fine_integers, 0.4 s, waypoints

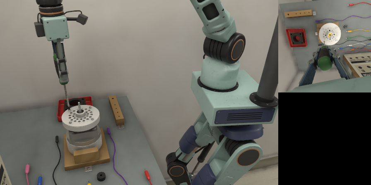R 573 88 296, 0 2 -100, -37 93 2, 26. Base. Camera 384 810 642, -6 -86 -51, -100 7 0
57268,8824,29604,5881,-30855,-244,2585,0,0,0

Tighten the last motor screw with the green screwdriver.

57317,8924,29404,4455,-31103,-226,0,13,-9,-2
